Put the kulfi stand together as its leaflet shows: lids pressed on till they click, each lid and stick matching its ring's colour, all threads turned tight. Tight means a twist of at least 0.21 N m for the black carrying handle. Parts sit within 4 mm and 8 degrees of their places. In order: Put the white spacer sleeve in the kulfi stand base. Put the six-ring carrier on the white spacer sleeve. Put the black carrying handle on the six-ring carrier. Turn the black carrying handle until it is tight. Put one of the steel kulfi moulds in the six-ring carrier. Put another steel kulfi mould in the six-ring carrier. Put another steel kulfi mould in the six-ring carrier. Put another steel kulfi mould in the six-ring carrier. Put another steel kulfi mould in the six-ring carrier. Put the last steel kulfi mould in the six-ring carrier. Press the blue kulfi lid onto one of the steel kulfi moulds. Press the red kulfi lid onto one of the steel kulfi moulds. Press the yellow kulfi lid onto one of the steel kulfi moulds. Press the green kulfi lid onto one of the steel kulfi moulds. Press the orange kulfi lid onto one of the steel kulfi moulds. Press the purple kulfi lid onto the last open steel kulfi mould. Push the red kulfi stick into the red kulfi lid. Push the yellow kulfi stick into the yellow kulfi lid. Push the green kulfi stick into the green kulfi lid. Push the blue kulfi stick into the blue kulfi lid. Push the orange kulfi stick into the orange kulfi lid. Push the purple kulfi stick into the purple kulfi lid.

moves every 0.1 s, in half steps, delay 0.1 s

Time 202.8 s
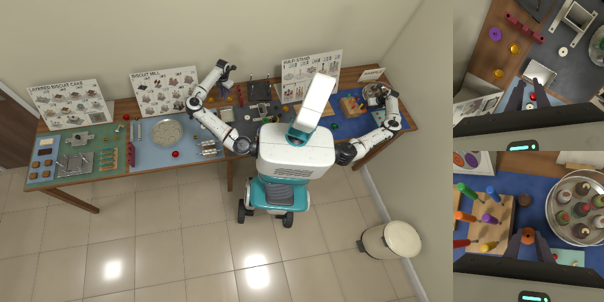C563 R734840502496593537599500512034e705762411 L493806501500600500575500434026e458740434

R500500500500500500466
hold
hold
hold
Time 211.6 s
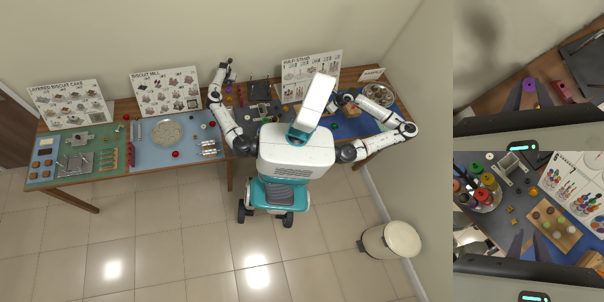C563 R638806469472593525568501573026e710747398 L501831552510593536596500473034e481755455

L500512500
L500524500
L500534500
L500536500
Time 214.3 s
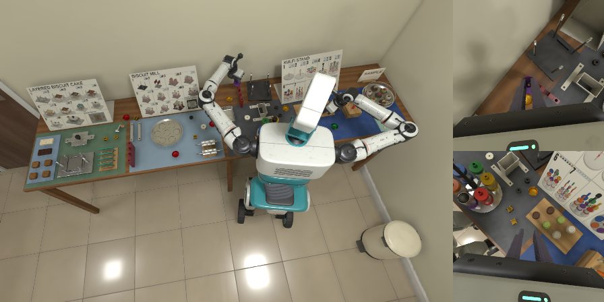C563 R638806469472593525568501573026e710747399 L522807534524593529576501435014e471744447

L605486411497562499500e497490495
L604488409499562498500e504494502
L604486409499562498500
L603486408497562499500
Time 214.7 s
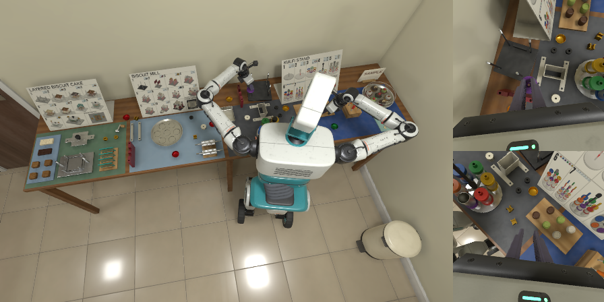C563 R638806469472593525568501573026e710747399 L541804517533593517545501410014e471742447

L602488406497564499500
L596486405499564498500
L591486401499562498500
L588486398497560499500e543492523
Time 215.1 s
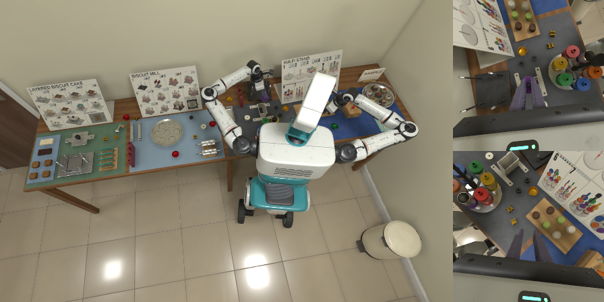C563 R638806469472593525568500573026e710747399 L562801496537593500498501400014e476742450

L581486395497562499500e547488523
L574486392500562500500
L566486386500560500500
L554488382499558498500
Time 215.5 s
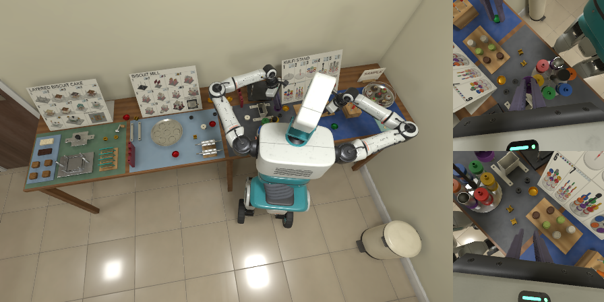C563 R638806469472593525568500573026e710747399 L580798472533593483453500412014e486740455

L536498383497554499500
L519512391497546499500
L510540421497532499500e517512508
L503562456499518498500
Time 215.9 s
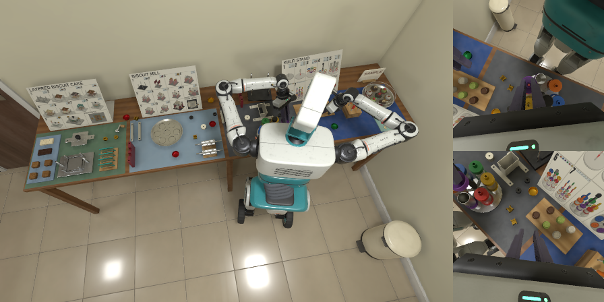C563 R638806469472593525568500573026e710747399 L587799448524593472423500436014e495740459

L501558483
L500542496500502500500
L500526500
L500514500
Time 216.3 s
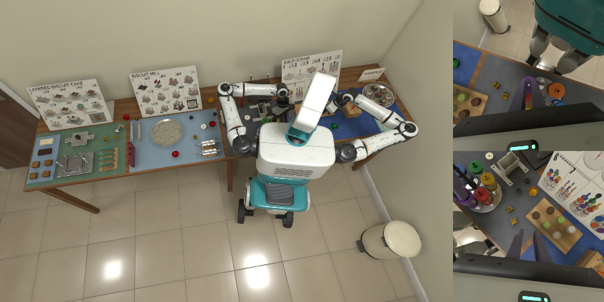C563 R638806469472593525568500573026e710747399 L587810444522593470420500440014e497745460

hold
L498502501
hold
hold
hold
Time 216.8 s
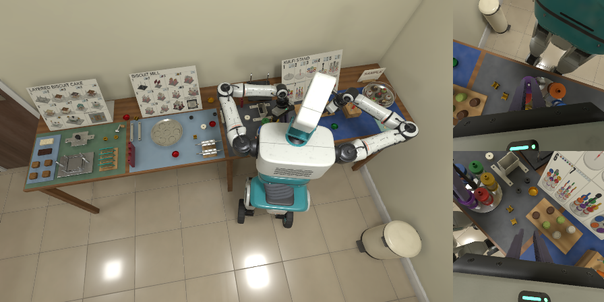C563 R638806469472593525568500573026e710747399 L587812444522593470420500440014e496746460

L490502492
L479504485
L471510480
L471516480
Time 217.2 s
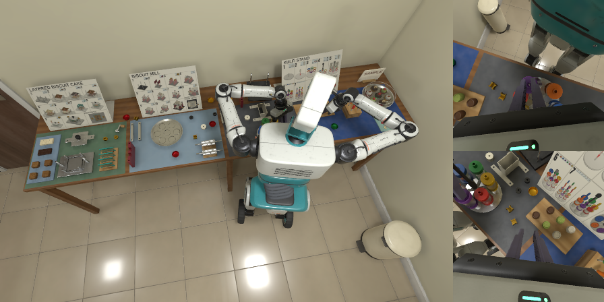C563 R638806469472593525568500573026e710747399 L584812442523593470420500440014e494746459

L483520487
L495520496
L500520500
L500518500
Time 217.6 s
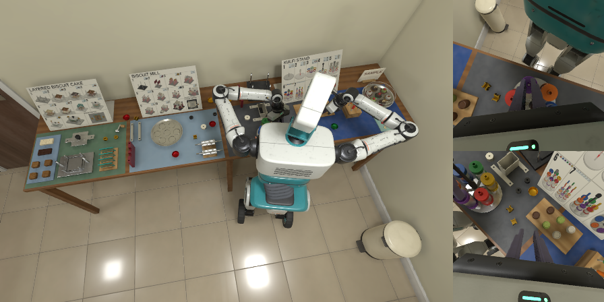C563 R638806469472593525568500573026e710747399 L580817439522593470420500440014e490748458

L500516500
L500516500
L500518500
L500524500
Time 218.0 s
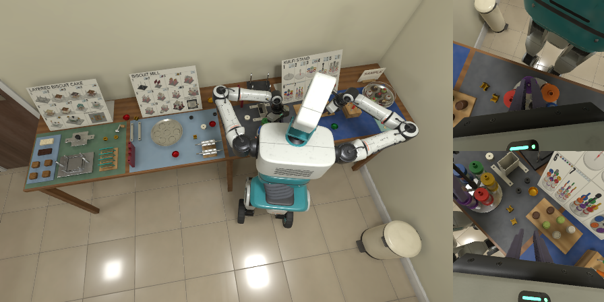C563 R638805469472593526568500573026e710747399 L580819439523593470420500440014e490749458

L500524500
hold
hold
R514502508498500497506 L498512501
R535500514497500495500 L498502501501500502512
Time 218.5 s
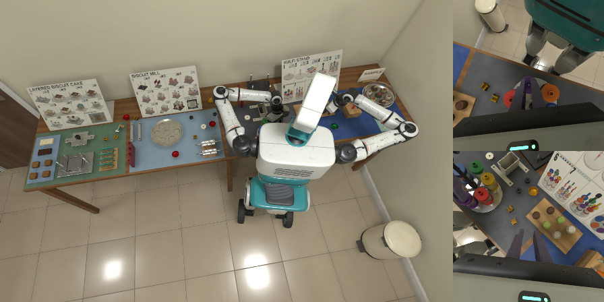C563 R640806469473593525568500573026e710747399 L580819439523592470420500440014e490750458

R561498523493500493500 L500498500
R587498530491502489500e501494497 L500496500
R607500535488502489500e498492504 L500484500
R620500541486502485500e494488513 L498466501
